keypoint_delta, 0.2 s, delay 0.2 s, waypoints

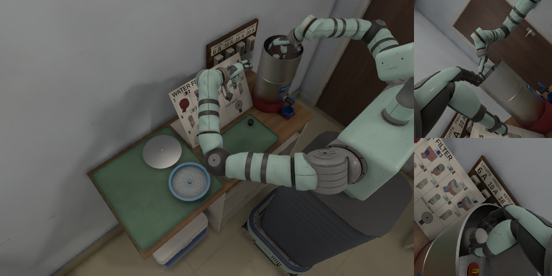R 308 752 934, 0 100 0, -78 0 62, 33, tips 13 17 104, 18 62 105, 3 62 105. L 143 715 769, 41 82 40, -59 57 -57, 81, tips 13 11 103, 18 -89 104, 4 -89 105. Base. Camera 1870, 0 83 55, 100 0 0

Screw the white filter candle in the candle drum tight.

R500500499502500527501500475t500505500i500496500m501496500 L500500500500500499500500501t500500500i500500500m499501500 B500500500
